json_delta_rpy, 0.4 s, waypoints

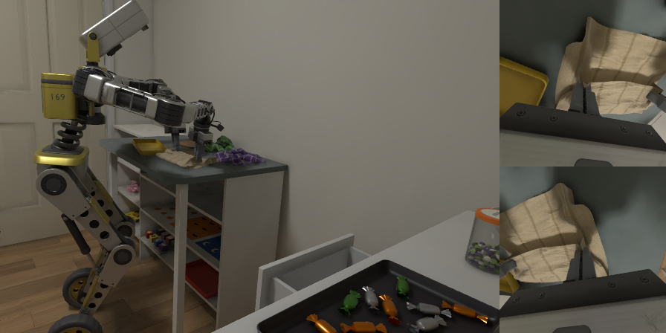R 443 -97 839, -6 16 -99, 41 -90 -17, 2. L 372 58 840, 6 -16 -98, 41 -90 17, 2. Base. Camera 191 -1490 1142, 32 92 -23, 95 -31 7

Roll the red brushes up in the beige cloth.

{"right": {"position": {"x": 5.7, "y": -1.9, "z": -18.0}, "rotation": {"roll": 0.1, "pitch": 0.1, "yaw": -0.3}, "grip": 0.04}, "left": {"position": {"x": 3.2, "y": 3.2, "z": -18.0}, "rotation": {"roll": -0.1, "pitch": 0.1, "yaw": -0.1}, "grip": 0.05}, "base": {"forward": 0.0, "left": -0.1, "turn_left": -0.1}}
